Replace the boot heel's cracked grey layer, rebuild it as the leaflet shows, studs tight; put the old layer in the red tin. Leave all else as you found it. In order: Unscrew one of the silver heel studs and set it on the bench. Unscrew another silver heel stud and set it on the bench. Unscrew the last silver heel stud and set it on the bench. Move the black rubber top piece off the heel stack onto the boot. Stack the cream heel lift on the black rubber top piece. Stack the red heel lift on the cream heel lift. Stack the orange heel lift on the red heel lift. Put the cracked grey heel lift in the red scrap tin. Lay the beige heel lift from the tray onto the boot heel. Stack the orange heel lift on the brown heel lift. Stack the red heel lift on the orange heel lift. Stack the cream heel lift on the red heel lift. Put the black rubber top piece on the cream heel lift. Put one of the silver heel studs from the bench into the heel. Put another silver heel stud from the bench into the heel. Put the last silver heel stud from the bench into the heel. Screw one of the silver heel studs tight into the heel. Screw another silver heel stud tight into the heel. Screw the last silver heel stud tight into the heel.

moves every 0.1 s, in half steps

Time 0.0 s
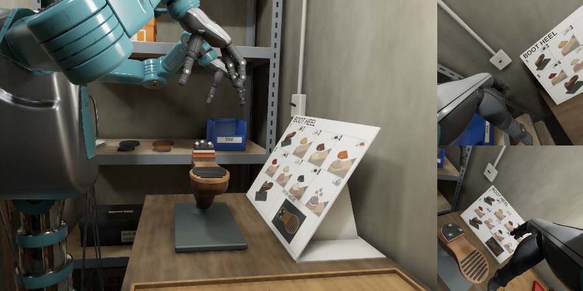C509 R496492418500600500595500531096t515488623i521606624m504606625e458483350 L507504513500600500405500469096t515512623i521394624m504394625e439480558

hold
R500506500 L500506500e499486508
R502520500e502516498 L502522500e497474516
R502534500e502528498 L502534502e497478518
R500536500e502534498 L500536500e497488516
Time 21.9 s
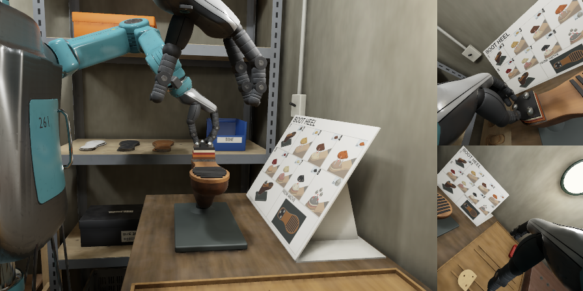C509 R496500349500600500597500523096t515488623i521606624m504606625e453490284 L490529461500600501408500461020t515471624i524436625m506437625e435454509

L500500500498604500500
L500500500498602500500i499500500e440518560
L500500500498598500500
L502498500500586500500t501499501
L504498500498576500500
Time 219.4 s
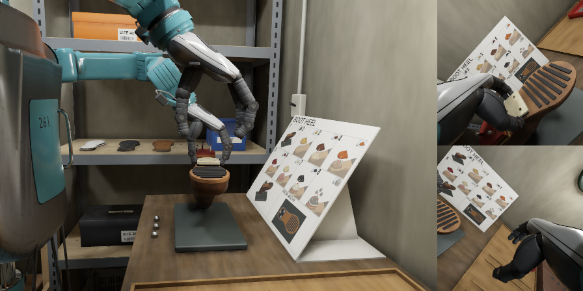C509 R498512370500600500599500514069t515505624i521589626m504589625e465475294 L495538441500600501400500493049t515485624i524421625m507421625e444478507

L500490500t501489499i500507500m500506499
L500480500i500507499
L500474500
L500468500
L500466502e494478504
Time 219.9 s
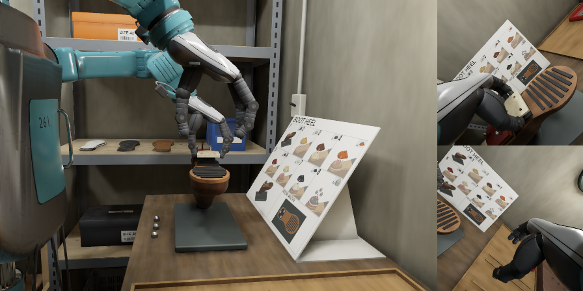C509 R498512370500600500599500514069t515505624i521589626m504589625e465475294 L495533441500600501400500493049t515486624i524421625m507422625e444475507

L499468508e491478509
L495470518500498500500e485478515
L492480535500494500500
L491488547500492500500
L489496551500494500500
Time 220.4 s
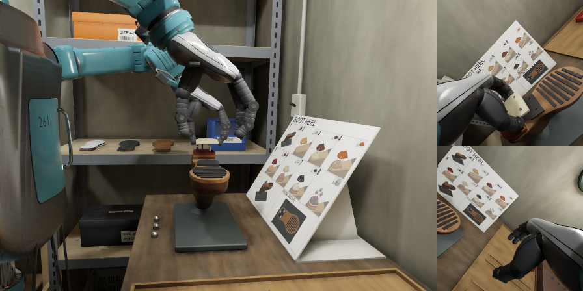C509 R498512370500600500599500514069t515505624i521589626m504589625e465474294 L493526447500600500400500490049t515486624i524421625m507422625e439471512

L491500545500494500500
L492504535
L496506524500498502500
L497506514500498502500
L500506506
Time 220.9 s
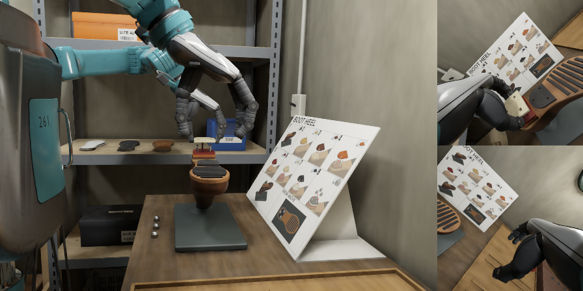C509 R498512370500600500599500514069t515505624i521589626m504589625e465474294 L492527456500600500401500487049t515486624i524421625m507422625e434472518

L500504500
L500502500
hold
hold
L500502502500498498500
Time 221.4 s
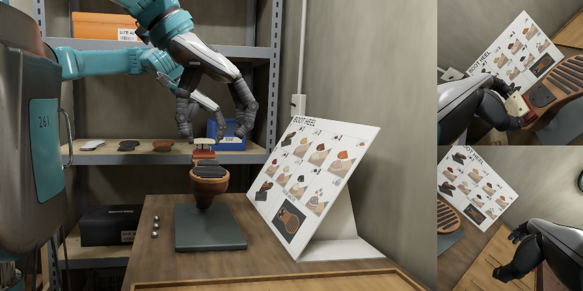C509 R498512370500600500599500514069t515505624i521589626m504589625e465474294 L492528456500600500401500486049t515486624i524421625m507422625e434473518

L498504504
L498506502
L500506500
L500506500
L500508500
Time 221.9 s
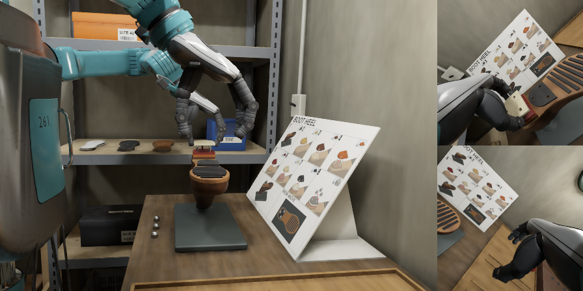C509 R498512370500600500599500514069t515505624i521589626m504589625e465474294 L491529456500600500401500486049t515486624i524422625m507422625e434474518

L500508500
L500508500
L500506500
hold
hold
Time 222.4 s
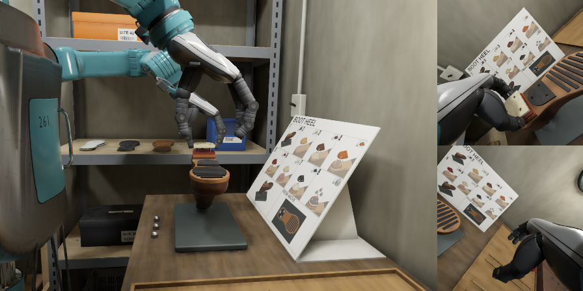C509 R498512370500600500599500514069t515505624i521589626m504589625e465474294 L491531456500600500401500486049t515486624i524422625m507422625e434474518

hold
L500504500
L500508500
L500514500
L500520500t500491499i500504500m500503500
L500520500t500497500i500501500m500501500
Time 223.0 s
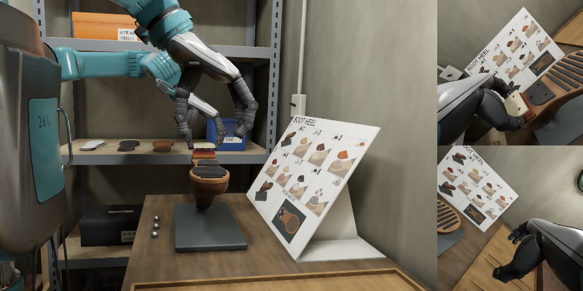C509 R498512370500600500599500514069t515505624i521589626m504589625e465474294 L491533456500600500401500486045t515484624i524424625m507423625e434476518

L502512502t500502500i500498500m500498500
Lt500503500i500496500m500496501e500498500
Lt500503500i500495500m500495501
L500506500t500503500i500496500m500496500
Lt500505500i500494500m500494500
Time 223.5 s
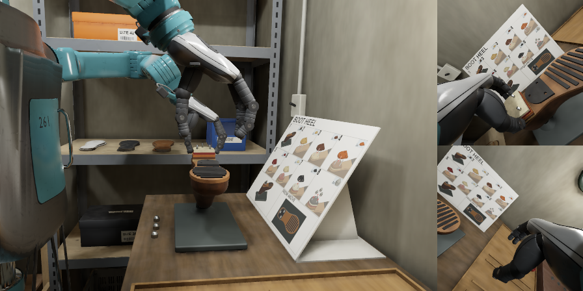C509 R498512370500600500599500514069t515505624i521589626m504589625e465474294 L491534456500600500401500486055t515489624i524419625m507419625e434476518

Lt500505500
Lt500503500m500496500
hold
L502500496
L503500488500502500500
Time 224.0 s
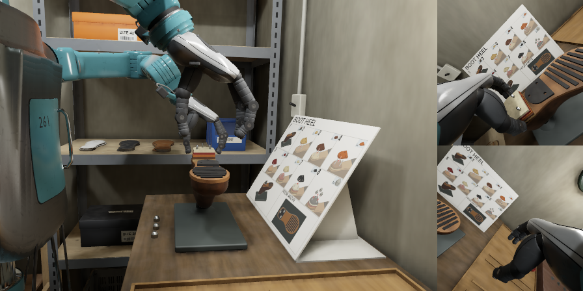C509 R498512370500600500599500514069t515505624i521589626m504589625e465474294 L491534456500600500401500486064t515493624i524414625m507414625e434476518

L507502478500504500500
L508504467500506500500
L509512459500508500500
L511518453500510500500
L511520457500508500500
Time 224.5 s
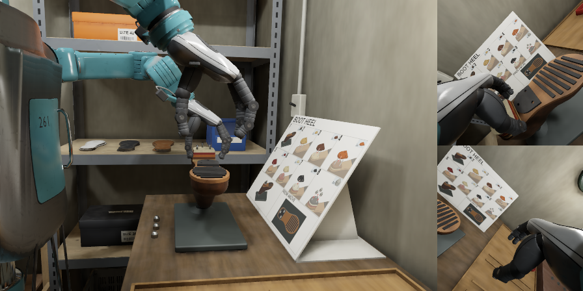C509 R498512370500600500599500514069t515505624i521589626m504589625e465474294 L494537447500600500400500492064t515493624i524414625m507414625e440477512

L510516465498508500500t500496500i500503500m500503500
L504512476t500494500i500506500m500505500
L503508486e509498487
L502504494500502500500t501500500i500505500m500505500
Lt501501500i500505500m500505500
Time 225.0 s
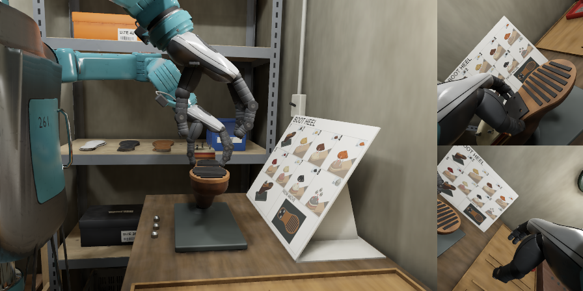C509 R498512370500600500599500514069t515505624i521589626m504589625e465474294 L495539441500600500400500496056t513491624i524420625m507419625e443478508

Li500505500m500505500
Li500505500m500505500
Li500499500m500505500
Li500499500m500505500
Lm500505500
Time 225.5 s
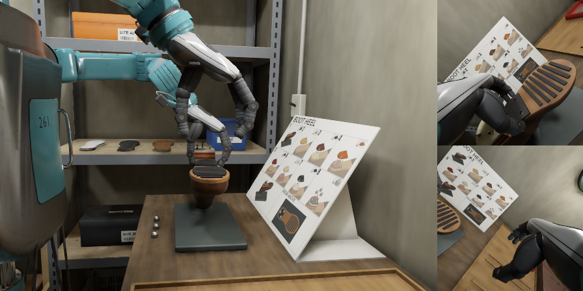C509 R498512370500600500599500514069t515505624i521589626m504589625e465474294 L495539441500600500400500496053t514492624i524423625m507426625e443478508

Lt501496500i500502500m500501500
Lt501491500i499504500m500502499
hold
Lt501491500i500504500m500504499
hold
L500500500
L500498500
L500498500
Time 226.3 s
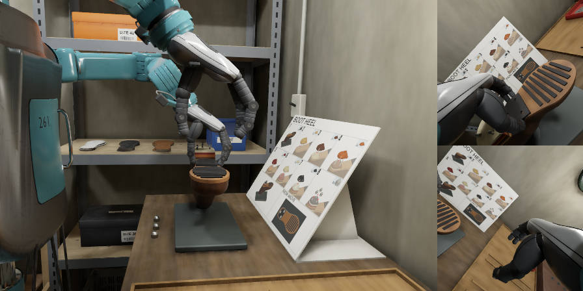C509 R498512370500600500599500514069t515505624i521589626m504589625e465474294 L495539441500600500400500496049t514490624i524425626m507427625e443478508

L500494500
L500490500t501490499i499505499m499506498
L500480500t500489499i499506499m499507498
L500472500t500488499m500508498
L500466500
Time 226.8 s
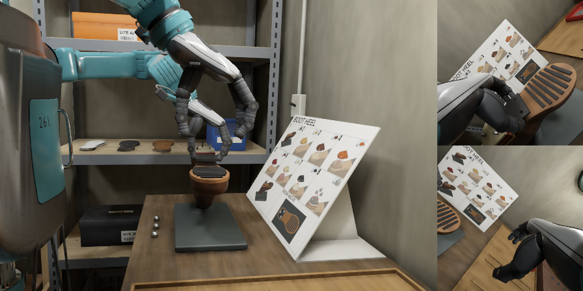C509 R498512370500600500599500514069t515505624i521589626m504589625e465474294 L495535441500600500400500496047t515489624i524426625m506427625e443476509

L500464500
L498466504500498500500
L497468512500496500500
L494478530500494500500
L491488545500492500500
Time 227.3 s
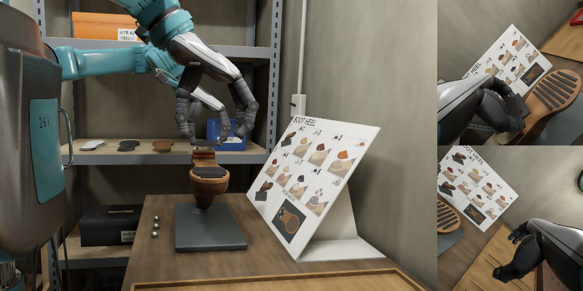C509 R498512370500600500599500514069t515505624i521589626m504589625e465474294 L494527444500600500400500494047t514489624i524427625m507427625e441472511

L489494549500492500500e470492532
L489498545500492500500
L490504537502492500500
L494508526
L497508514500498500500
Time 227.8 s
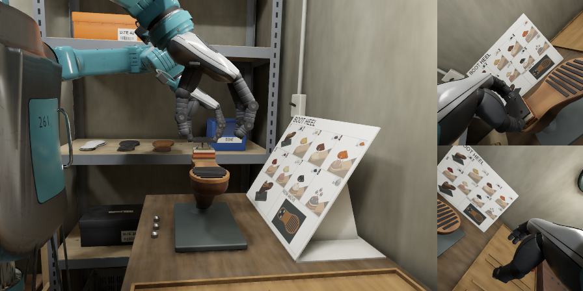C509 R498512370500600500599500514069t515505624i521589626m504589625e465474294 L492527455500600500401500487047t514489624i524427625m507427625e434472518

L498508506
hold
hold
hold
L504500500
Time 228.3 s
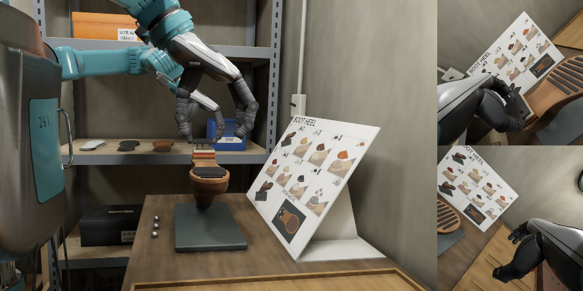C509 R498512370500600500599500514069t515505624i521589626m504589625e465474294 L492528456500600500401500487047t514489624i524427625m507427625e433473518

L508500499
L506502500
L502504500
L500506500
L500506500
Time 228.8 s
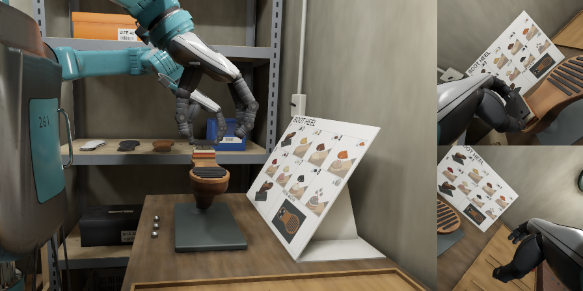C509 R498512370500600500599500514069t515505624i521589626m504589625e465474294 L493529456500600500401500487047t514489624i524427625m507427625e434473518

L500508500
L500508500t499488499i500504499
hold
L500506502
hold
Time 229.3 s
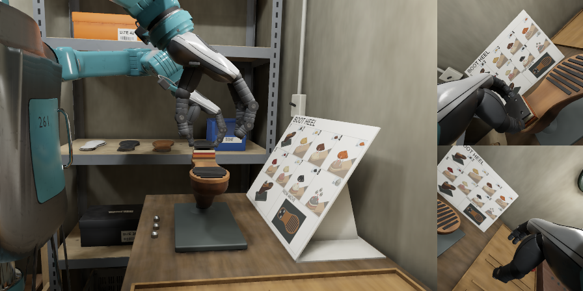C509 R498512370500600500599500514069t515505624i521589626m504589625e465474294 L493530456500600500401500487047t514489624i524427625m507428625e434474518

L500502502500498500500
hold
hold
L500504500
L500508500t500491500i500503500m499505499
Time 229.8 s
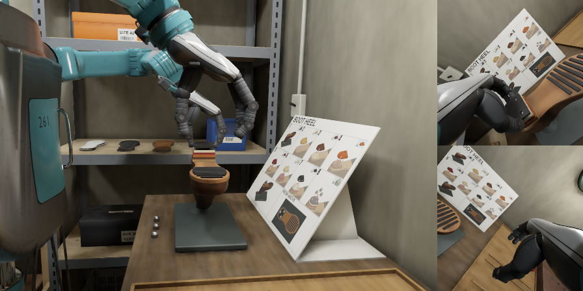C509 R498512370500600500599500514069t515505624i521589626m504589625e465474294 L492530456500600500401500486047t513489624i524427625m507428625e434474518

L500510500t500497500i500501500m500502500
L500510500t500501500i500499500m500499500
Lt500501500i500499500
Lt500501500i500498500m500498500
L500496500t500502500i500497500m500498500
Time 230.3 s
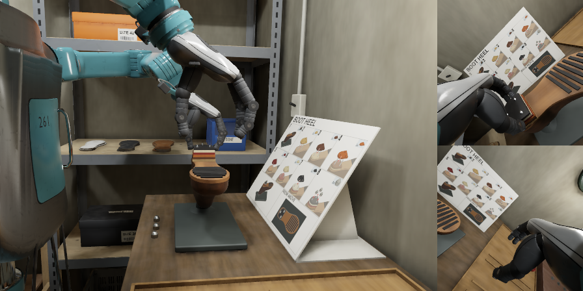C509 R498512370500600500599500514069t515505624i521589626m504589625e465474294 L492532456500600500401500486051t513492624i524425625m507425625e434475518

L500492500t501505500i500492500m500492500
L500482500t501505500i500490500m500488500
L500474500t501502500m500491500
L500470500t501498500
L502470500t501497500
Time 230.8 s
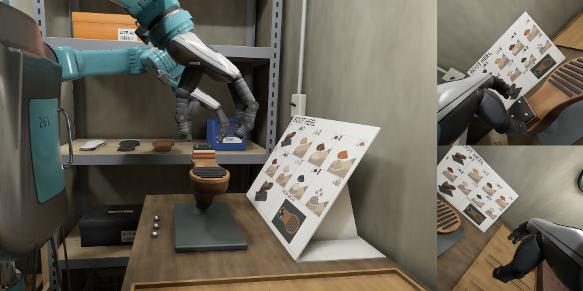C509 R498512370500600500599500514069t515505624i521589626m504589625e465474294 L492526456500600500401500486065t514494624i524415625m507414625e434473518

L500478500t501497500e498482498
L500486500
hold
hold
L500500500
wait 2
Lt500502501i498497501m499505499
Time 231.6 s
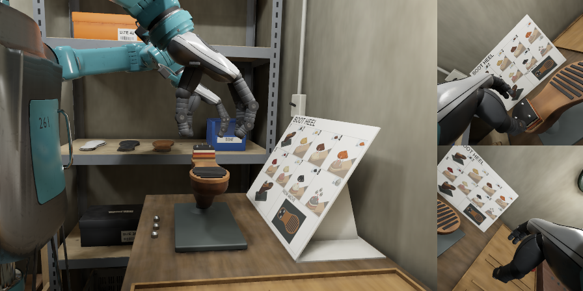C509 R498512370500600500599500514069t515505624i521589626m504589625e465475294 L493523456500600500401500486063t515492624i524415625m507414625e433470518

Lt500508501i496490501m498522490
Lt500515500i494484500m498535472
Lt500516498i493485498m500534460
Lt500511498i496490498m498518464
Lt500506498m500508480
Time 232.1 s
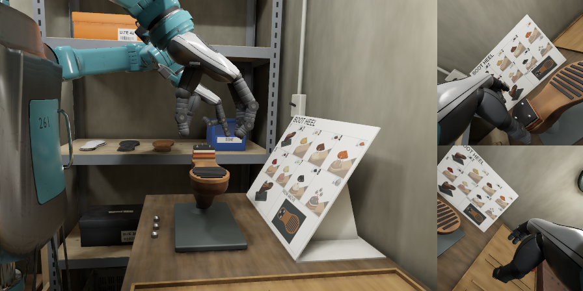C509 R498512370500600500599500514069t515505624i521589626m504589625e465475294 L493523456500600500401500486070t515511623i517395624m505455581e433470518

Li498498499m501502494
Lm501501495
hold
L498500498t500491502i499511502
L494498496t500485502i499517501
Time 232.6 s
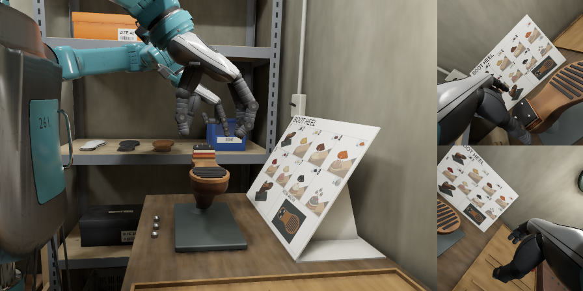C509 R498512370500600500599500514069t515505624i521589626m504589625e465475294 L492523456500600500401500486065t515509624i515401625m506456575e433470518

L488498495t500486501i499516497
L477496491i500512490
L467496484i501511483
L457498479i501510486
L446504473t500501497i501510492
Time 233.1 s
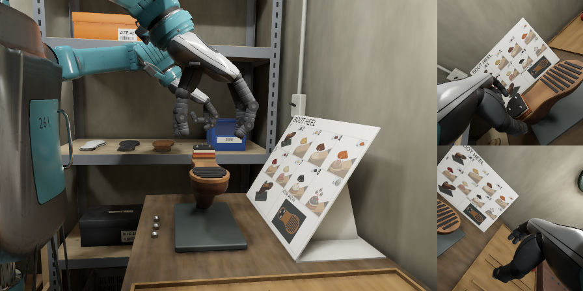C509 R498512370500600500599500514069t515505624i521589626m504589625e465475294 L484523452500600500401500486041t515496624i516423608m506457575e433470518

L438514470t500496494i501510499
L438532466t501489486i501505500e519504481
L442556466t501488484i501505500e527516478
L450574467t501490488
L462588474t501492494
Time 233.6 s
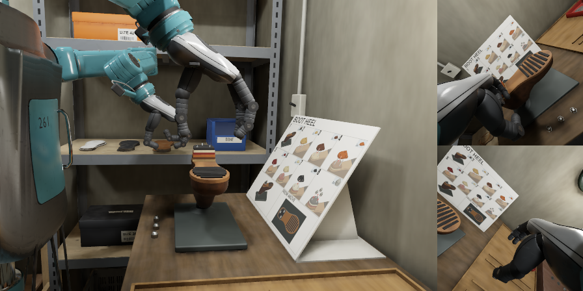C509 R498512370500600500599500514069t515505624i521589626m504589625e465475294 L470534444500600500401500486023t516483608i517432608m506457575e439474513

L473592482t501491498
L477590489t500496499e517560483
L480582495e509552487
L482572501t500497500e502548494
L486562503t500500499i500502500m500500499e500542496
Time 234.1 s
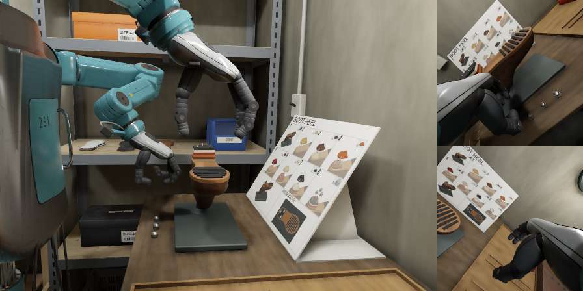C509 R498512370500600500599500514069t515505624i521589626m504589625e465474294 L463558442500600500401500486015t517475606i518433608m506457575e443489509

L492550503t500499500i499500500
L496540500i500501500
L498532500t500497500i500502499m500500499
L500524500t501500500i500499500m500500501
L500516500t501499500i500499500
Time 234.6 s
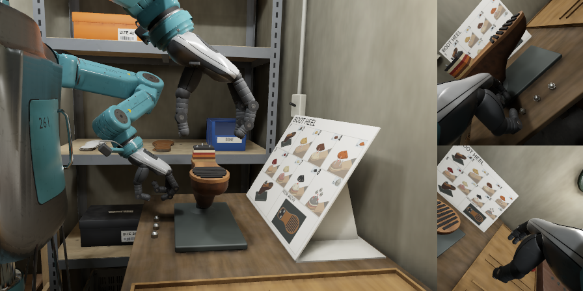C509 R498512370500600500599500514069t515505624i521589626m504589625e465475294 L463567442500600500401500486013t517474606i517434607m506457574e443496508

L500510500
hold
L500502500
hold
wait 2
L502502502
